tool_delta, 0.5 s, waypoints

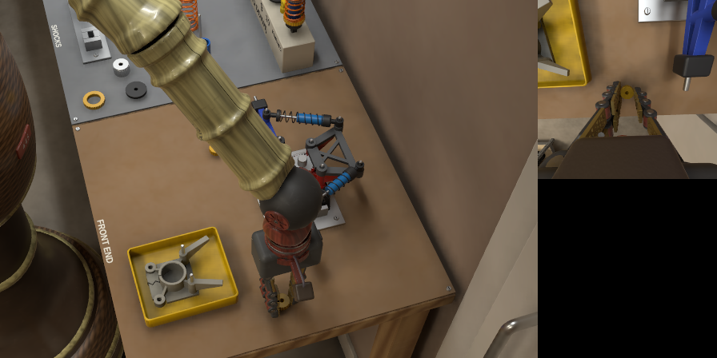R 49 1164 599, 0 100 0, 95 0 31, 22. Camera 1191, 2 82 58, 100 -2 0

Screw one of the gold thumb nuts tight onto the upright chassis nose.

R519507434500500488490
